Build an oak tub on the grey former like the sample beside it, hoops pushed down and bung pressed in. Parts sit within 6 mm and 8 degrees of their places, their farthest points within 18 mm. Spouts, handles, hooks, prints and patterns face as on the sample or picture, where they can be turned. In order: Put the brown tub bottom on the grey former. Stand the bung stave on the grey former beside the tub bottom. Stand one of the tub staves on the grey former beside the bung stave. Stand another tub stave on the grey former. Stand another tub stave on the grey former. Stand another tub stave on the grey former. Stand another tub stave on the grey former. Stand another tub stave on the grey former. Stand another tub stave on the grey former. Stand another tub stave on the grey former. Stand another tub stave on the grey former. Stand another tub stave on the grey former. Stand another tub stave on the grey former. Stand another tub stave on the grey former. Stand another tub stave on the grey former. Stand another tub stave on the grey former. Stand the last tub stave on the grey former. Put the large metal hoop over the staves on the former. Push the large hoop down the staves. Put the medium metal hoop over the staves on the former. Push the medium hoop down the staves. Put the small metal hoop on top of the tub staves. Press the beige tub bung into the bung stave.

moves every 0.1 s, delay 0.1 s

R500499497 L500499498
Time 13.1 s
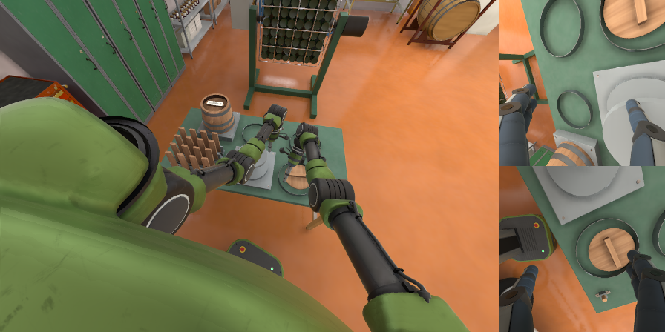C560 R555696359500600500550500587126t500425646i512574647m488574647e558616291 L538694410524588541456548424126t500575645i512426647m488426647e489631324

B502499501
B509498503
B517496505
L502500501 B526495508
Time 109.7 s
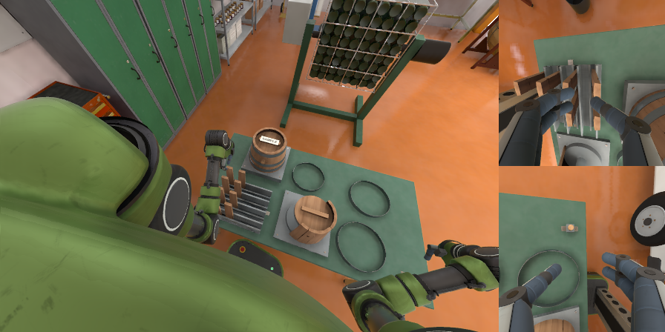C560 R674684246511594467474470408059t500461645i512537646m488537646e582650226 L469690363489598480546522586024t500521645i512481646m488480647e458655279

B465446527
B466448527
B468452525
B471458522
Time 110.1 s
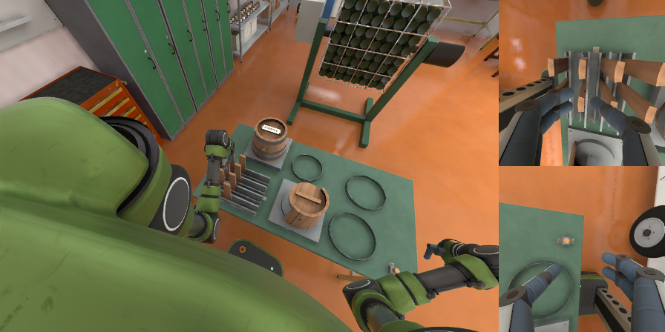C559 R674684247511594467475470408059t500461645i512537646m488537646e582650227 L469690364489598481545522586024t500521645i512481646m488480647e457655281

B476465518
B482473514
B489483509
hold
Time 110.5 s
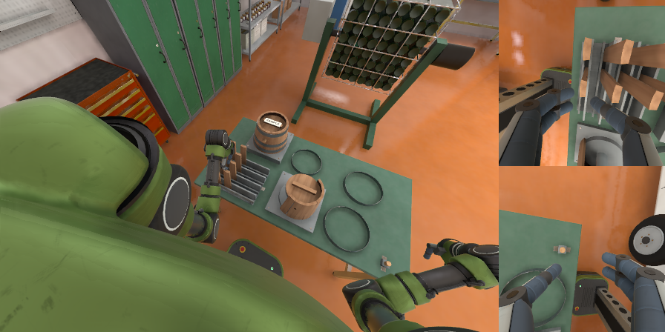C559 R673685248511594467475471408059t500461645i512537646m488537646e582650227 L468690365489598481545522586024t500521645i512481646m488480647e458655280

hold
hold
hold
hold
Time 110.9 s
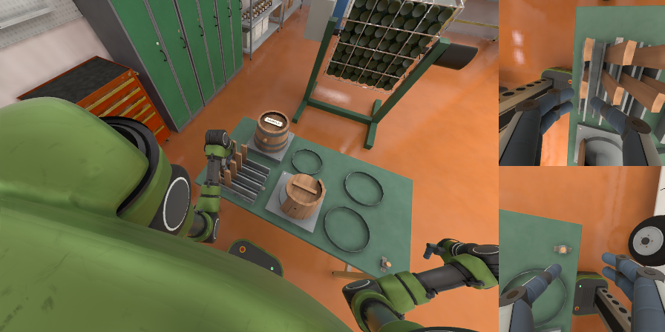C560 R674684247511594466475470408059t500461645i512537646m488537646e584650223 L469690364490597480545522586024t500521645i512481646m488480647e459655276

hold
hold
hold
hold
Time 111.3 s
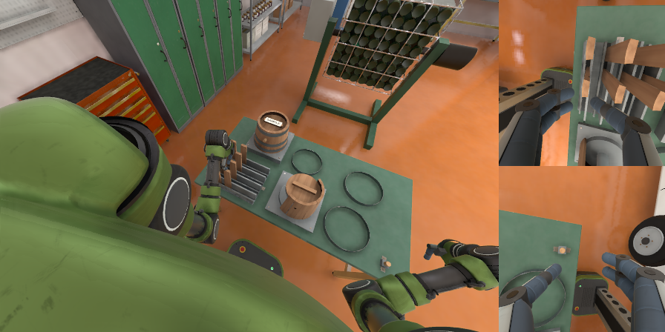C559 R673684247511594467475471408059t500461645i512537646m488537646e583650225 L469690364489598481545522586024t500521645i512481646m488480647e458655277

hold
hold
hold
hold
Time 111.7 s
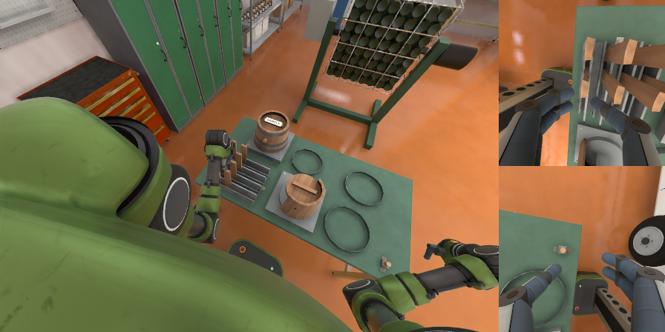C560 R674684247511594467475470408059t500461645i512537646m488537646e584650224 L469690364489597480546522586024t500521645i512481646m488480647e459655276

L499508498
L499518497
L498529496
L497533496
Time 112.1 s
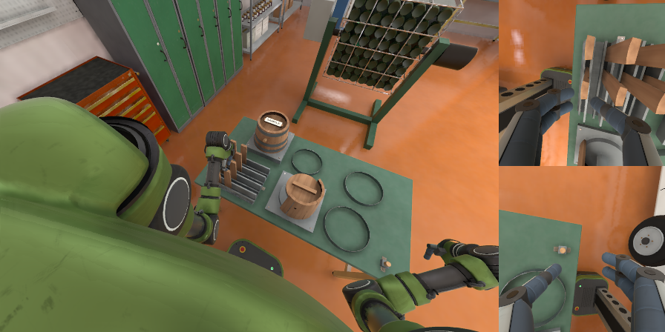C560 R674684247511594467475470408059t500461645i512537646m488537646e583650224 L469693363489597480545522586024t500521645i512481646m488480647e458655276

L497530496
L498524496501499499500
L498515497
hold
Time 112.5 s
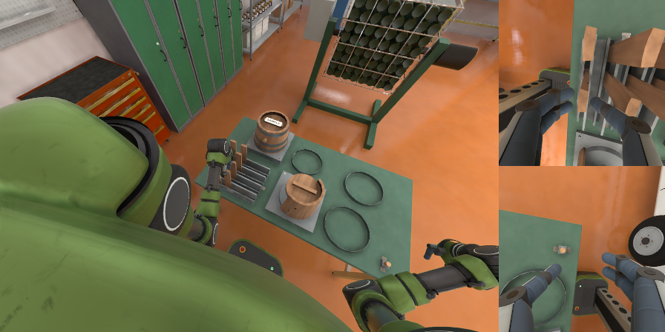C560 R674684247511594467475470408059t500461645i512537646m488537646e583650224 L468703362490598480545522586024t500521645i512481646m488480647e458656273

L499502499500500500500
hold
hold
hold
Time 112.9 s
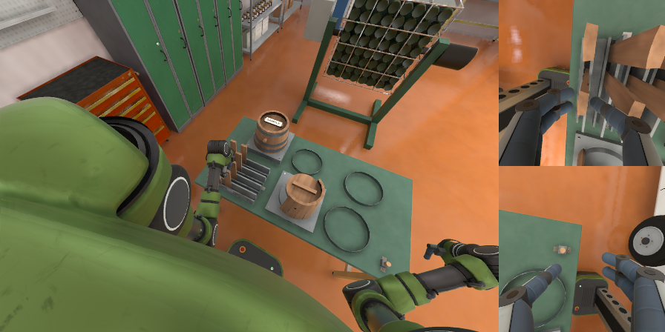C560 R674684247511594467475470408059t500461645i512537646m488537646e583650224 L468704362490598481545522587024t500521645i512481646m488480647e458656272

hold
hold
hold
L500500500
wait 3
L499500499t500496500i500503500m500505500
Li500504500
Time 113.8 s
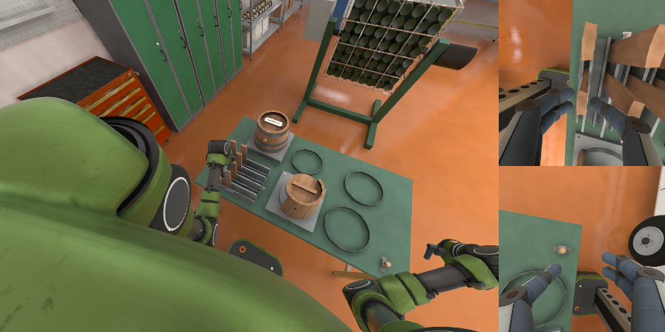C560 R674684247511594467475470408059t500461645i512537646m488537646e583650224 L468704362490598481545522587023t500521645i512481646m488480647e458656272

L499501499t500496500i500504500m500506499
Lt500496500i500504500m500506499
Lt500496500i500504500m500505500
L499499500t500496500i500504500m500504500
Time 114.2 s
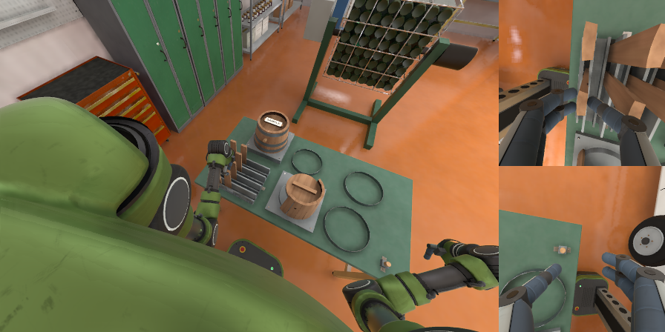C560 R674684247511594467475470408059t500461645i512537646m488537646e583650224 L468705362490598481545522587013t500516645i512485646m488487646e458656272

Lt500499500i500499500m500499500
L500497500t500495498i500503499m500503498
L502490499t500491496i500507497m500507497
L506481499t500488494i500510496m500510496
L515468496t500489495m500510496
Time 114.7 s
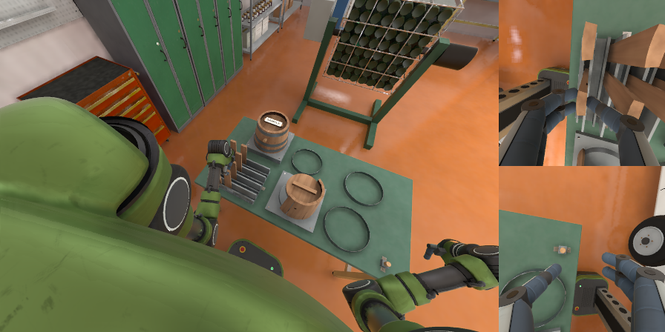C560 R674684247511594467475470408059t500461645i512537646m488537646e583650224 L469704362490598481545522587010t500514645i512487646m488487646e458656272

L526458492499501500500m500510496
L543457482499506500500
L558463472500512500500
L569474463500519500500
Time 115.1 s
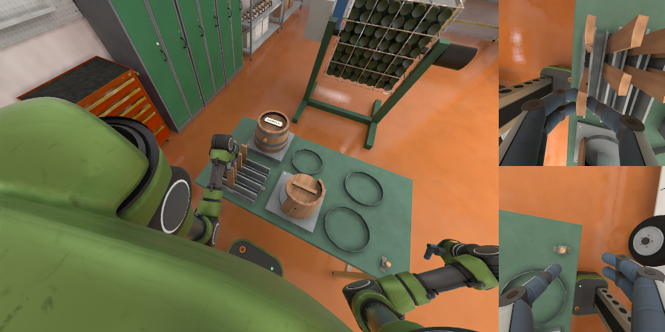C560 R674684247511594467475470408059t500461645i512537646m488537646e584650224 L479690359489598481548522585008t500513644i512487646m488488646e459656273

L574484458500525499500
L575493455500529499500
L575499454500530498500
L574508454500531498500
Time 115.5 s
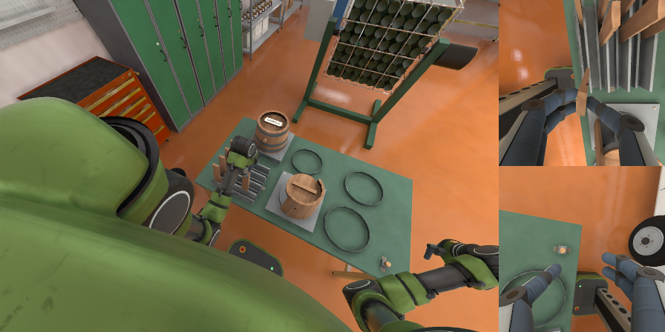C560 R674684247511594467475470408059t500461645i512537646m488537646e583650224 L500685348485598485566522572008t500513644i512487646m488488646e459656272

L573516455500530498500
L572526460500528499500
L570531466500525499500
L561531478499519499500
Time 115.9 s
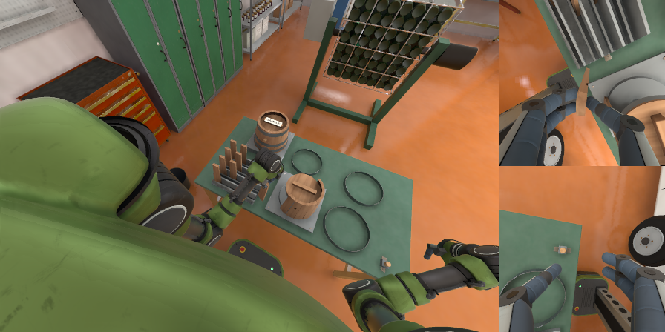C560 R674684247511594467475470408059t500461645i512537646m488537646e583650225 L527691333480598492588521542008t500513644i512487646m488488646e462655274

L550526489499512499500
L536518498
L524511503500503499500
L512505503
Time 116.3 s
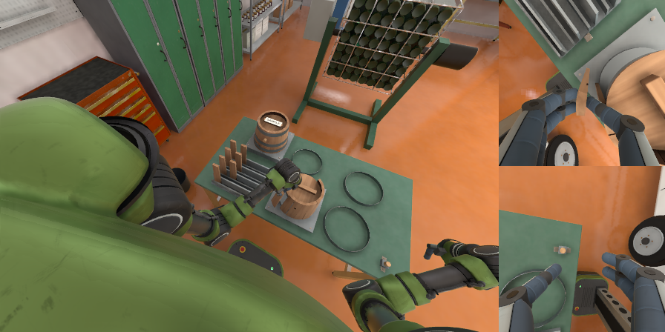C560 R673685247511594467475470408059t500461645i512537646m488537646e583650224 L543699329479598494593522530008t500513644i512487646m488488646e469655278

hold
hold
L499499500
hold
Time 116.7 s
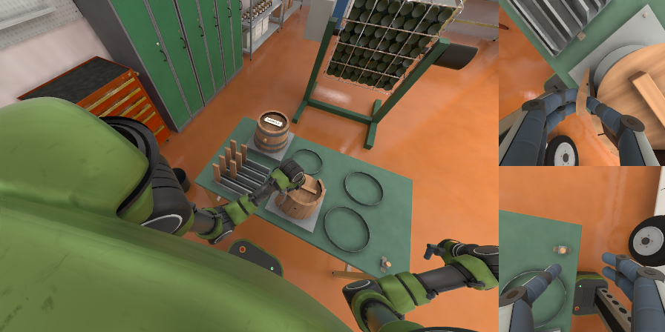C560 R673684247511594467475470408059t500461645i512537646m488537646e583650224 L546700329480598494593521529008t500513644i512487646m488488646e470654279

hold
L503502500
L507504501
L510504501500500499500
L510504501
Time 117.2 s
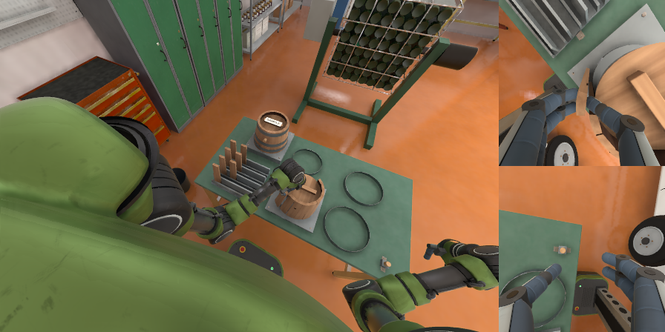C560 R673684247511594467475470408059t500461645i512537646m488537646e583650224 L547701330480598494593521529008t500513644i512487646m488488646e472654280

L507503500
L504504499
L502504499
L501504499500500500500
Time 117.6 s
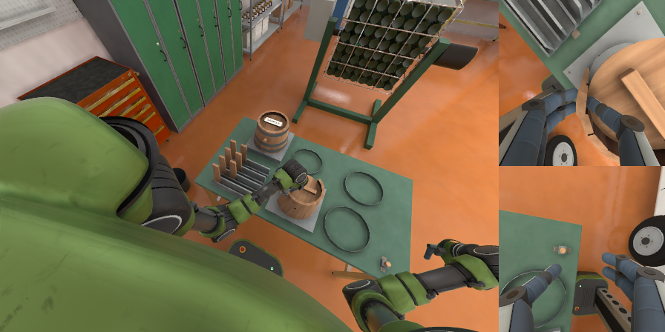C560 R673684247511594467475470408059t500461645i512537646m488537646e583650224 L550702330480598494594520529008t500513644i512487646m488488646e473654280

hold
L500502499
hold
hold
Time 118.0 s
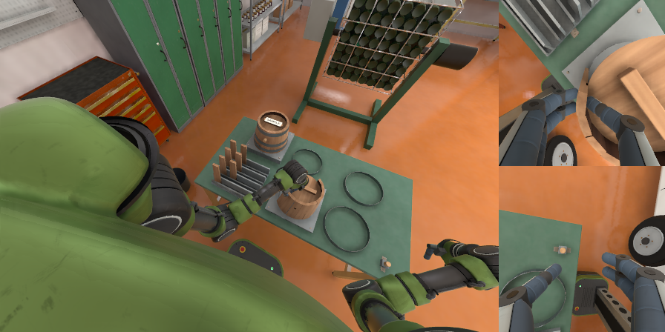C560 R673684247511594467475470408059t500461645i512537646m488537646e583650224 L550703330480598494594521529008t500513644i512487646m488488646e473654280

hold
L498500500t500493497i500507498m500508497
L498499500t500498499i500502499m500503499
Lt500501500i500499500m500499500
L499497499t500502500i500498500m500498500
L499491499t500503500i500497500m500496500
L498483501t500504500i500496500m500496500
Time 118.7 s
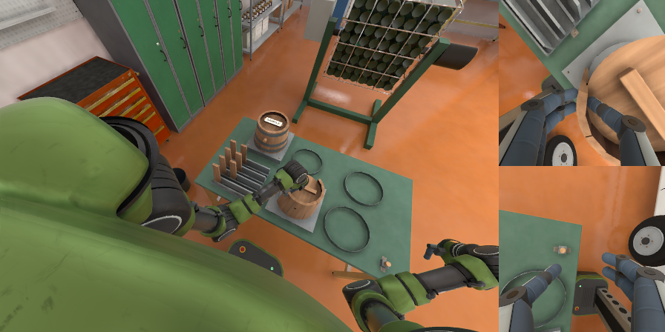C560 R673684247511594467475470408059t500461645i512537646m488537646e583650224 L551703330480598494594521529013t500515645i512486646m488486646e473654280

L489474508500497500500t500503500m500496500
L477468516500494500500i500497500m500497500
L460470527500488500500t500502500m500498500
L445477536500484500500i500498500m500498500
